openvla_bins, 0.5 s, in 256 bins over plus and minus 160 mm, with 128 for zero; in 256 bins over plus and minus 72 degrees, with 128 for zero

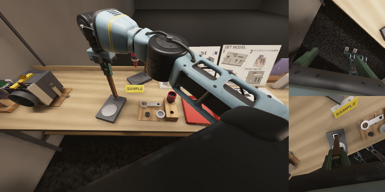R -190 -120 505, 1 68 74, 96 20 -20, 19. L -552 109 173, 0 66 75, 92 -29 25, 110. Base. Head -23 48. Camera 1345, 0 -66 -75

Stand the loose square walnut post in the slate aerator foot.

126 125 130 128 128 128 1 128 128 128 128 128 128 255 128 128 128 128 128
